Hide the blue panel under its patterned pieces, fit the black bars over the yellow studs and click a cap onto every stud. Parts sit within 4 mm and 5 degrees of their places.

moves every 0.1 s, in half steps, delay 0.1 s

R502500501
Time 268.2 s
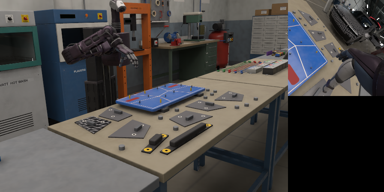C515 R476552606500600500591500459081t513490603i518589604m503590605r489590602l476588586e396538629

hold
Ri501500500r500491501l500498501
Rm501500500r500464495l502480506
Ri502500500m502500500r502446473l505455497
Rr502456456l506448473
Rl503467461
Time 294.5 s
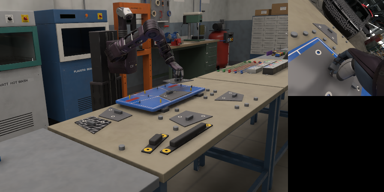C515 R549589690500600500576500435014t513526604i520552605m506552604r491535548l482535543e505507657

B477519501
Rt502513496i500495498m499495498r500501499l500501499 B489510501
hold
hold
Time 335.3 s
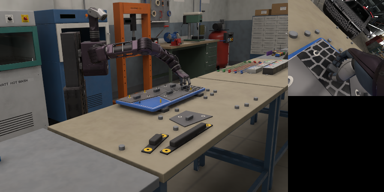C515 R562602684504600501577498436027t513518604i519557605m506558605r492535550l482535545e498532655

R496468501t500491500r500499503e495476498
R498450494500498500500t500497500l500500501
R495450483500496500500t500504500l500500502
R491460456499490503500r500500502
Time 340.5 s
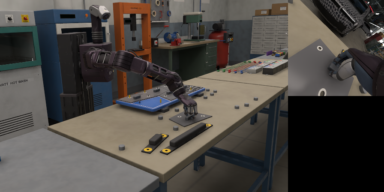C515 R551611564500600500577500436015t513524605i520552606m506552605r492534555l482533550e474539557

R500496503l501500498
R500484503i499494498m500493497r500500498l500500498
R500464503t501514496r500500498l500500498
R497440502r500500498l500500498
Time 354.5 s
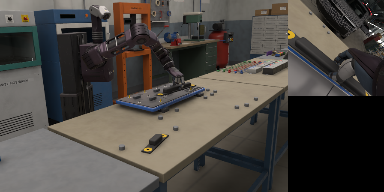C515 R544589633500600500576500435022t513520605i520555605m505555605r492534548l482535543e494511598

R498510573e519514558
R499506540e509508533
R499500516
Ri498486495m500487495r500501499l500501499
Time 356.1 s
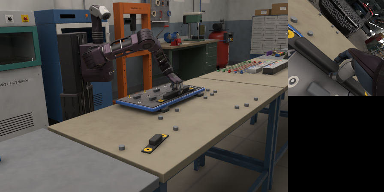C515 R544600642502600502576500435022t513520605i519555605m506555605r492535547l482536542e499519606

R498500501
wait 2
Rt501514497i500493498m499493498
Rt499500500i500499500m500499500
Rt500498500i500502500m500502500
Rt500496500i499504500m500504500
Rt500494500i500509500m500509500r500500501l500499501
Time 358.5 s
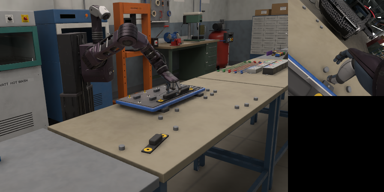C515 R533590598502600502581500441045t512511605i520568606m506568605r492534555l482533550e475514565

R468500380498494501500e394564397
R466500381498494501500e393564417
R467498383500496500500e393564434
R469498382500496500500e393566447
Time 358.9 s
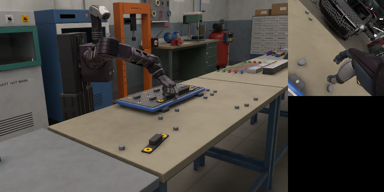C515 R527590576501600502583500444045t512511605i520568606m506568605r492534555l482533550e459524550

R468500380497496500500e401558463
R468500380497494500500e414550476
R469500382498494501500e421544483
R468500380498494501500e431536490
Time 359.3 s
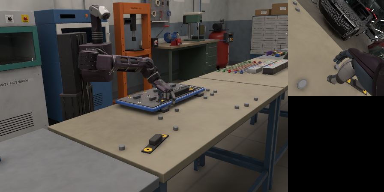C515 R521590551501600501585500447045t512511605i520568606m506568605r492534555l482533550e438535542

R468502380498494501500e445524495
R469506382e459518498
R469510385497496500500e473514500
R467516383497494500500e484510499
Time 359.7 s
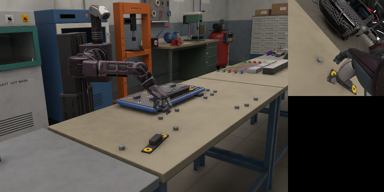C515 R513591524500600501587500450045t512511605i520568606m506568605r492534555l482533550e425542540

R469522385498494501500e500504500
R472524397498496501500e514500502
R479522416497496500500e519498499
R487514448
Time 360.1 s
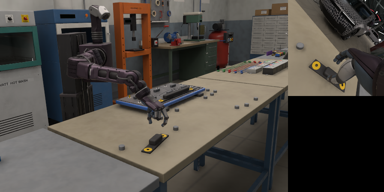C515 R508596504500600501588501453045t512511605i520568606m506568605r492534555l482533550e426542540

R494504477
hold
R500498503498500501500
hold
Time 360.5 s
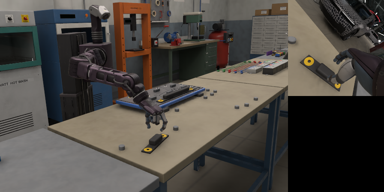C515 R506597499500600500589500454045t512511605i520568606m506568605r492534555l482533550e427542540

R501504504
R500530503t501507499i500497499m500496499r500500499l500500499
R500556503t500503500i500497500m500497500r500499500l500501500
R498564501t501510499i500495500m499495499r500500499l500500499
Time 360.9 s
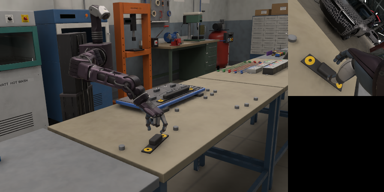C515 R506601499500600500589500454040t513514604i520566605m506566605r492534555l482533550e428542540

R500552503t500503500i500496500m500496500r500500501l500500501
R500530503t500504500i500495500m500495500
Rt499503500i500495500m500496501
Ri500495500m500496500
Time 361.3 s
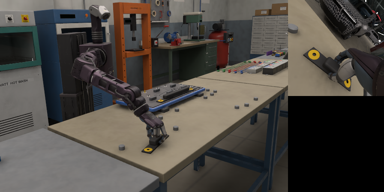C515 R506610499500600500589500454031t513518604i520561605m505561605r492534556l482533551e431544541

Rt500504499i500498499m500498499l500500499
Rt502515496i499494498m500494497r500500498l500500498
Rt503525492i499490497m499490496
Rt503526491i499488497m499489496r500500497l501500498
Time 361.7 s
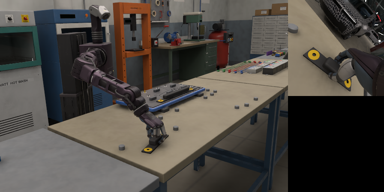C515 R506610499500600500589500454027t513520604i519560605m505560605r492534554l482533549e431544540

R500496503i499487497m499488496l501500498
R501482504r499500498
R501464504r499500498l500500498
R499438506500498500500r500500498l500500498
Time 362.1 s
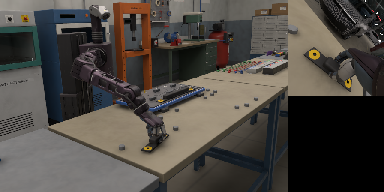C515 R507608499500600500589500454027t513521604i520560605m505560605r492534552l483533547e431544540

R497416510500496500500
R496412525500488500500r500500498l500500498
R494424539500480500500
R493444555500470500500
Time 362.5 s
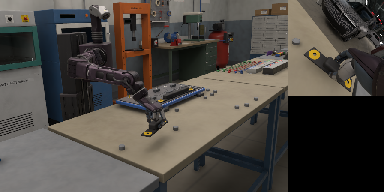C515 R506593502500600500591500459026t513521604i520560605m505560605r492534550l482533545e426542540

R492466567500464500500t502524492r500501498l500501499
R490482581500458500500
R487494591501452502500
R486498597501448502500
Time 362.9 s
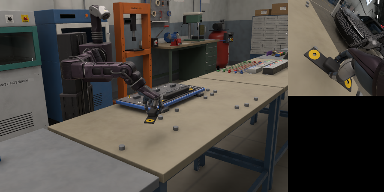C515 R504586516500600499599500484027t513521604i520560605m505560605r492535548l482534544e419543541

R485500599501446502500
R485500599502446499500
R487502598502448499500
R486502597501448502500
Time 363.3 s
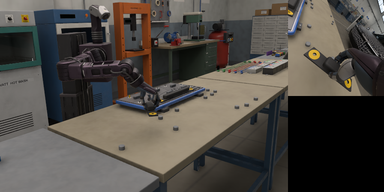C515 R501586538500600499597500526027t513521604i520560605m505560605r492535548l482534544e414545541

R486500597501448502500
R487500598501446502500
R487500598503448500500
R487500598503448500500
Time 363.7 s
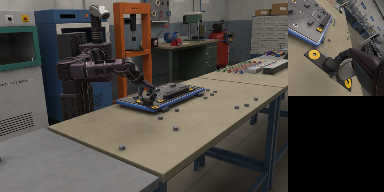C515 R498586557500600499581501559026t513521604i520560605m505560605r492535548l482534544e415545541

R487502598501448502500
R487500598501446502500
R487500598502448499500
R486500597502448499500
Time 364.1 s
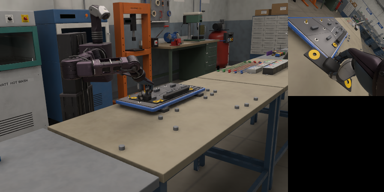C515 R496586574500600499558501582026t513521604i520560605m505560605r492535548l482534544e419543541

R486500597501448502500
R487500598501448502500
R487500598501448502500
R487498595500448500500e574460511
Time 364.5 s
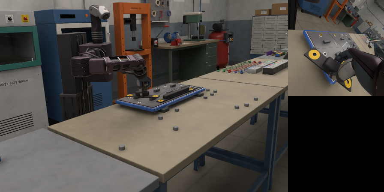C515 R493587594500600500524500597026t513521604i520560605m505560605r492535548l482534544e430541540

R487498595500448500500
R487498595500448500500
R486500597501448502500
R486502597502448499500
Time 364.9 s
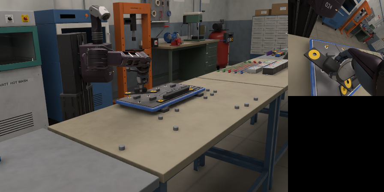C515 R490586613500600499487501599026t513521604i520560605m505560605r492535548l482534544e447534544

R486502597502450499500t501524491i499486496m500488496r500501499l500501499
R485504595500450500500e603486561
R485506595501448502500e604484576
R486510597501448502500
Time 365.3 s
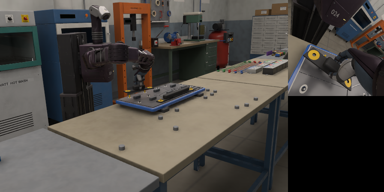C515 R488587632500600499453501588026t512521604i520559605m505560605r492535547l482535543e469530554

R486514594502452499500
R487514578502460499500
R489512557502468499500
R493506532500482500500
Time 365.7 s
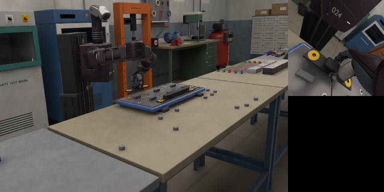C515 R485590649500600500427500569026t512521604i520559605m505560605r492535547l482535543e488530572

hold
hold
hold
Rt503525492r499501500
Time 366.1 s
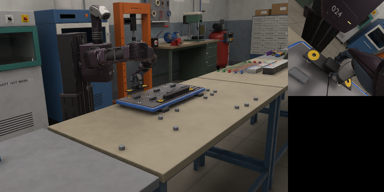C515 R485590652500600500424500565026t512521604i520559605m505560605r492535547l482535543e491531577

hold
R501500502
hold
hold
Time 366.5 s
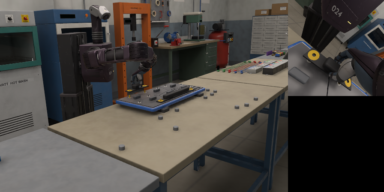C515 R485590652500600500424500565026t512521604i520559605m505560605r491536547l482535543e491531576

hold
R497510502500504500500
R497518502500506500500
R498524501e502508503
R500524503t504525491i498487496e504504505
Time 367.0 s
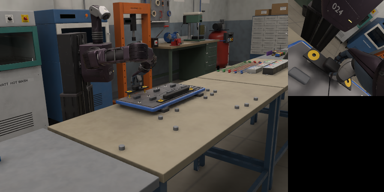C515 R485592651500600500425500566026t512521604i520559605m505560605r491536547l482535543e491532576

R500524503e503510500
R500524503e503514500
R498522501
R498520501
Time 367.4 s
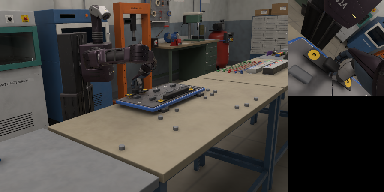C515 R485598651500600500426500567026t513521604i519559605m505560605r491536547l482535543e492535577

R500512503
hold
hold
Rt503519494i499490498m500491497
Rt501507498i500497499m500497499
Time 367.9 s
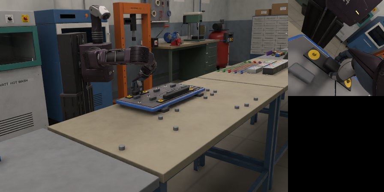C515 R485600652500600500425500567027t513520604i519560605m505560605r491536547l482535543e492536577

Rt500499500i500501500m500501500
Rt500497500i500503500m500503500
Rt500496500i500504500m500504500
hold
R500498503t500495500i500503500r500500501l500500501
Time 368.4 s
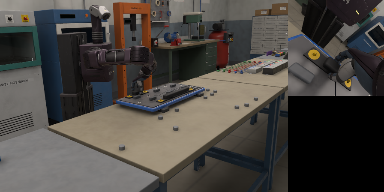C515 R485600651500600500425500567033t513518604i520563605m505563605r491536547l482535543e492536577

R498480501i500501500r500498503l500499503
R498460501500502500500t500498500r500498506
R501456494500506500500r500499503l501499504
R506464484500512500500
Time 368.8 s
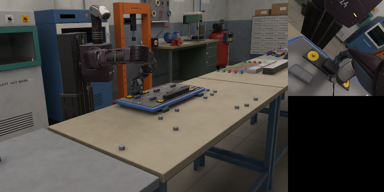C515 R485595651500600500426500567039t513513604i520565605m505565605r491534551l481534545e491533575

R514474465500522500500r500500502l500500502
R522482445498532501500e450484440
R527490429498542501500l500500501e434490429
R532494421500548500500r500500502l500500501e423500425
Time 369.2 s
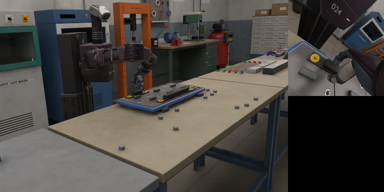C515 R488591644500600500436500577039t513513604i520565605m505565605r491534553l481534548e484531568

R532498418500550500500e419506428
R534500417499550498500l501500501e420506440
R532500418497550500500e422506450
R534500417498550501500e420506454
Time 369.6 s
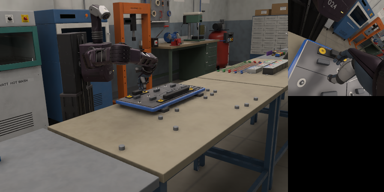C515 R495590625500600500470500596039t513513604i520565605m505565605r491534555l482534549e464532551

R534500417500550500500l500499501
R534500417499550498500
R534498417497552500500
R532498418498550501500
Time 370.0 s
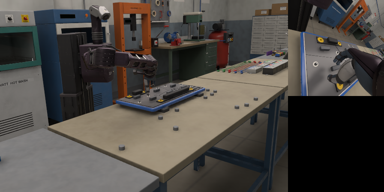C515 R501590610500600500502500600039t513513604i520565605m505565605r491534555l482533550e453534546

R532500418500550500500
R534500417499550498500
R534500417499550498500
R534498417497550500500e465502493
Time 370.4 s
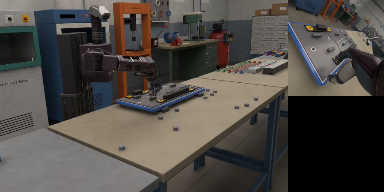C515 R509590590500600500541500591039t513513604i520565605m505565605r491534555l482533550e441537542

R532500418498550501500e475500496
R534498417498550501500e480500497
R535500418500550500500
R534500417499550498500
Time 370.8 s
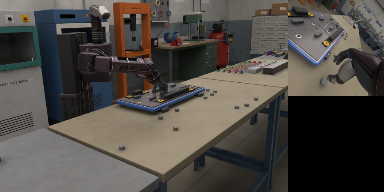C515 R514590575499600500567500574039t513513604i520565605m505565605r491534555l482533550e437537541

R532502418499550498500
R532504418497552500500
R533508419497550500500
R533514419497550500500
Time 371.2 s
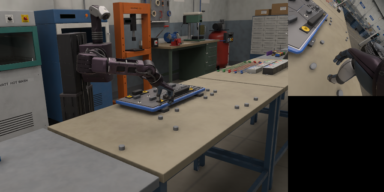C515 R522591555500600500591500542039t513513604i520565605m505565605r491534555l482533550e437538541

R533520419499550498500
R533524422500548500500e526494506
R528522436498538501500
R520516453497528500500
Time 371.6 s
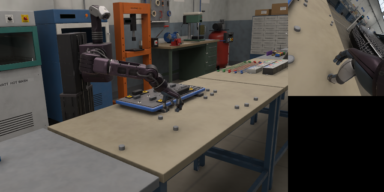C515 R528595540500600501599500513039t513513604i520565605m505565605r491534555l482533550e440538542

R510512476497516500500
R503504493499506498500
hold
hold
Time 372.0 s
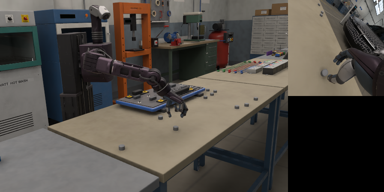C515 R530597533500600500600500499039t513513604i520565605m505565605r491534555l482533550e443537542

hold
hold
R501498504
hold
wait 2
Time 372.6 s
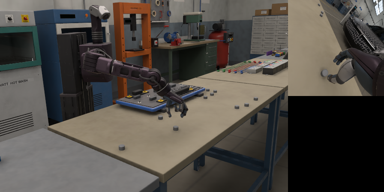C515 R531597533500600500600500499039t513513604i520565605m505565605r491534555l482533550e443537542

R497516502
R497536502t500504500i500499500m500499500r500500499l501500499
R498554501t500502500i500498500m500498500r500499500l501500500
R498556501t500503500m500499500l500500499
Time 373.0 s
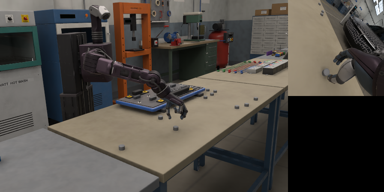C515 R530601534500600500600500499038t513514604i520565605m505565605r491534555l482533550e444539542

R498548501t500500501r500500501l500500501
R498534504t500503500m500499500r500500499l500501500
R498518504t500499500i500501500m500501500r501500500
Ri500500501m500500501
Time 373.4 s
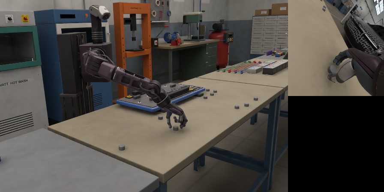C515 R530611533500600500600500499034t513517604i520563605m505563605r491534555l482533550e446542543

Rt500499500r500500501
Rt500504500i500496500m500495500l500499500
Ri500494500m500494500
Rt500504500i500494500m500494500
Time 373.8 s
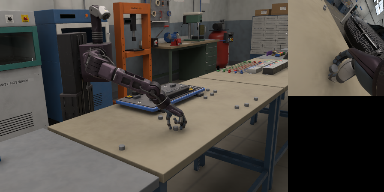C515 R530612533500600500600500499029t513518604i520560605m505560605r492534556l482533550e446542543

Rt500504500i500495500m500495500
Rt500504500i500494500m500494500
Rt500504500i500494500m500494500
Rt500504500i500494500m500494500
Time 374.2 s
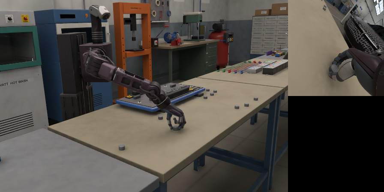C515 R530611533500600500600500499020t513522604i520555606m505554606r492534556l482532550e446542543

Rt500501499i500498499m500499499
R500498503t500504499i500498499m500499499r500500498l500501499
R500486503t500505499
R500468503t500506499m500497499r500500498l501501498
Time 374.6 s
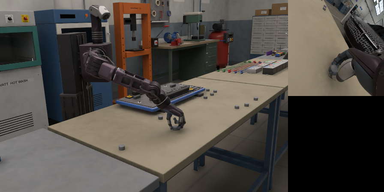C515 R530611533500600500600500499019t513522604i520553605m505553605r492534554l482533549e446542543

R499444508r500500498
R499426516
R497420534
R497426551500498500500
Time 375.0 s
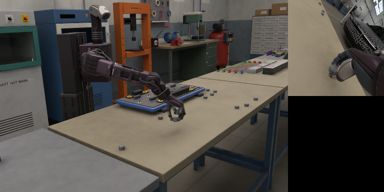C515 R530599535500600500600500499018t513522604i520553605m506552605r492534553l482534548e443539542

R496446570500496500500e490476500
R496466584e496482501
R496484601501496502500e504488502
R496494614501494502500e512490503
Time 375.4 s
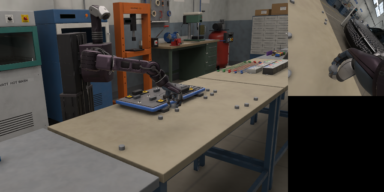C515 R530590550500600500600500501018t513522604i520553605m506552605r492534553l482534548e441535542

R495498620500494500500e522486506
R494500622500494500500
R496500621500494500500
R494500622501494502500
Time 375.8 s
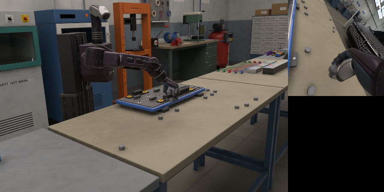C515 R529589574500600499600500505018t513522604i520553605m506552605r492534553l482534548e445532543

R496500624503494500500
R496498621502494499500e568480532
R494500622500494500500t501505499i499497499r500501499l500500499e574480538
R496500621500494500500e578480547
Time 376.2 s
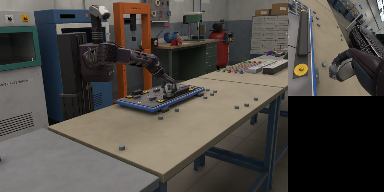C515 R528589602500600499599500510018t513522604i520553605m506552605r492534553l482534547e461528550

R496504621e581484555
R493506621500494500500
R493506621500494500500
R494508615503494500500
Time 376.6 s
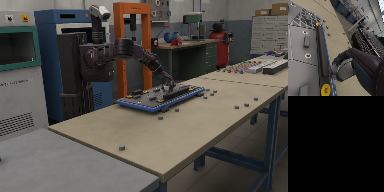C515 R527591626500600499599500514018t513522604i520553605m506552605r492534552l482534547e479526563

R496508597503496500500e561500567
R497506574500496500500
R498502541
hold
